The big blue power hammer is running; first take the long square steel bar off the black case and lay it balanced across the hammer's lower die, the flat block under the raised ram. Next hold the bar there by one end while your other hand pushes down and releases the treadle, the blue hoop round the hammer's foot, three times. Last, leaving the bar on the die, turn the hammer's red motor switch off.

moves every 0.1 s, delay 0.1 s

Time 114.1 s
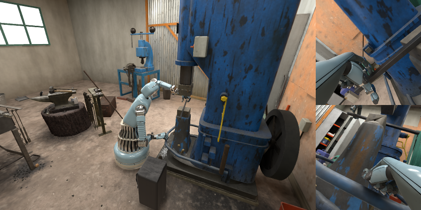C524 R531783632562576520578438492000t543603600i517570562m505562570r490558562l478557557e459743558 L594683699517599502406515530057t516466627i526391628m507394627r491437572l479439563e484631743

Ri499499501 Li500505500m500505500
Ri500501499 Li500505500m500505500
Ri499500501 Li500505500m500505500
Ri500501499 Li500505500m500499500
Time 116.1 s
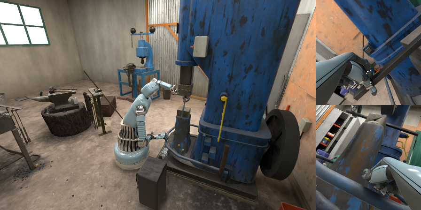C524 R531783632562576520578438492000t543603599i516570562m505562570r490558562l478557557e459743558 L594683699517599502406515530017t516448629i524414626m507414625r491438560l478438553e484631743

Ri500499501 Lt500496500r499498498
Ri500499501
Lt500496500m500502499
Lr500499499
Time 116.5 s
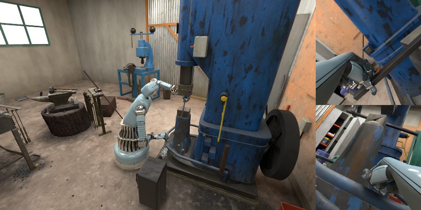C524 R531783632562576520578438492000t543603599i517570562m505562570r490558562l478557557e459743558 L594683699517599502406515530016t516447629i524414626m506415626r490436558l478437551e484631743

hold
Ri500501499
Ri499500500
Ri499499501
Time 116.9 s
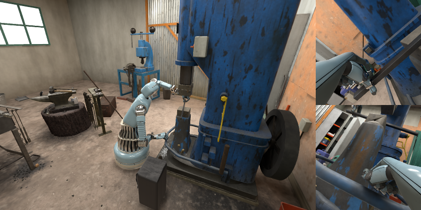C524 R531783632562576520578438492000t543603599i517570561m505562570r490558562l478557557e459743558 L594683699517599502406515530016t516447629i524414626m506415626r490436557l478437551e484631743

hold
hold
Ri500501498
Ri500499500
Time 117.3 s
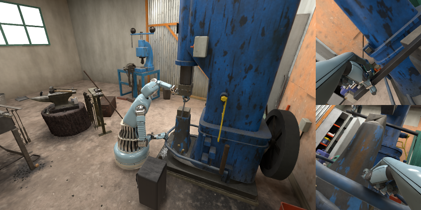C524 R531783632562576520578438492000t543603599i516570561m505562570r490558562l478557557e459743558 L594683699517599502406515530016t516447629i524414626m506415626r490436557l478437551e484631743

Ri500499500
Li499503498
hold
hold
